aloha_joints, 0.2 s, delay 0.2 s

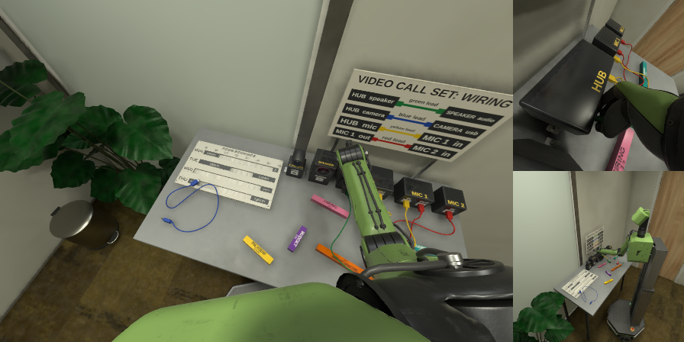R joints 14 23 75 -98 114, 449 -407 28, 16 17 -97, -49 -84 -23, 0, tips 8 40 122, 26 57 125, 7 55 126, -10 43 56. Torso joints 848. Base. Head -9 57. Camera 122 -11 761, 53 -8 -84, -15 -99 0
[0.245, 0.408, 1.310, -1.708, 1.994, 0.00, 0.008, 0.040, 0.122, 0.026, 0.057, 0.125, 0.007, 0.055, 0.126, -0.010, 0.043, 0.056, 0.848, 0.000, 0.000, 0.000, -0.150, 1.000]

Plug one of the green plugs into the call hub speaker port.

[0.226, 0.418, 1.375, -1.753, 1.994, 0.19, 0.013, 0.030, 0.123, 0.025, 0.066, 0.125, 0.006, 0.065, 0.125, -0.010, 0.040, 0.061, 0.848, 0.000, 0.000, -0.001, -0.148, 1.000]
